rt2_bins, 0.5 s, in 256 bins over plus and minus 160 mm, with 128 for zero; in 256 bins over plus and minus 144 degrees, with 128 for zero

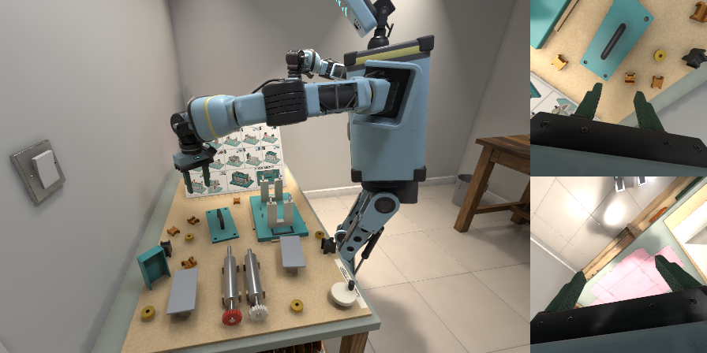R 382 -202 1143, 0 0 -100, 0 100 0, 110. L 511 496 986, -1 -1 -100, 45 89 -1, 51. Base. Camera 39 1080 1359, 34 -83 -43, -93 -36 -3

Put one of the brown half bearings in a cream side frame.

0 128 128 128 128 128 128 0 146 145 71 128 128 137 136 128 128 128
